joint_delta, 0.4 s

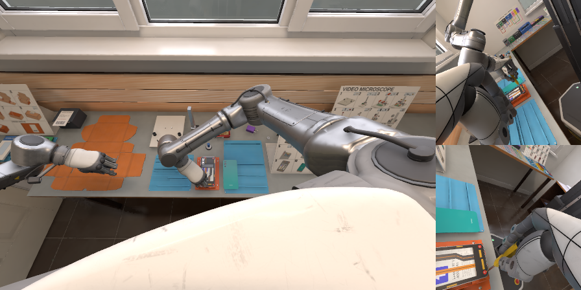R joints 60 16 -93 99 92 -92 -115, 363 -12 123, -1 -2 -100, -85 -53 2, 4, tips 17 42 133, 26 62 135, 7 62 134, -11 36 73. L joints 42 73 -79 87 -35 63 60, 452 302 240, -9 -29 -95, 30 91 -30, 0, tips 23 -48 87, 19 -50 134, 6 -47 80, -11 -44 71. Torso joints 919. Base. Head -18 60. Camera 120 -17 837, 47 -16 -87, -31 -95 0

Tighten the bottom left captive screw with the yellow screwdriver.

R563434380548400431278496t503518493i498490497m499490495r500500500 L500500500500500499501500t500500500i499499500m500500500r500500500 B500500500 E501500
